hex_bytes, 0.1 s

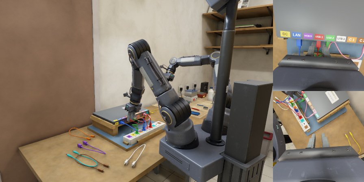R 216 257 1352, -41 88 -24, -34 10 94, 21. L -32 431 1113, -21 96 18, 69 2 73, 24. Base. Camera 543, 0 21 98, 100 -2 0

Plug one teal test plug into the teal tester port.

800800800800800800D018047FB7F2800800800C8C800800800
